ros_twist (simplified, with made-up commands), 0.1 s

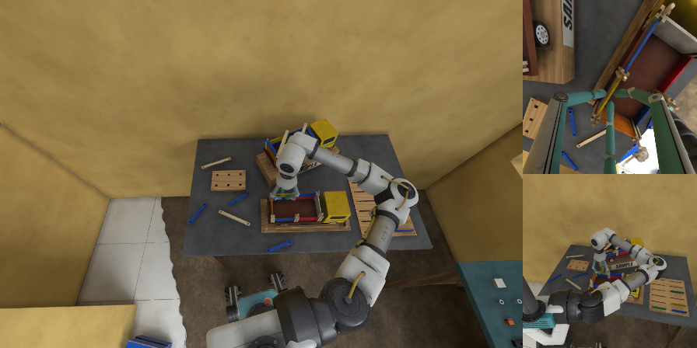R 467 -217 922, 2 0 -100, -97 22 -2, 17, tips 0 -15 199, 12 8 199, -13 8 199. Base. Camera 105 -26 1811, 48 -13 -87, -26 -97 0

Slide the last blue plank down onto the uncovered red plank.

twist: {linear: {x: 0.000, y: 0.000, z: 0.060}, angular: {x: 0.00, y: 0.00, z: 0.00}}
gripper: {position: 0.017}
thumb: {thumb_x: 0.000, thumb_y: 0.000, thumb_z: 0.000}
index: {index_x: 0.000, index_y: 0.000, index_z: 0.000}
middle: {middle_x: 0.000, middle_y: 0.000, middle_z: 0.000}
cmd_vel: {linear: {x: 0.000, y: 0.000}, angular: {z: 0.00}}
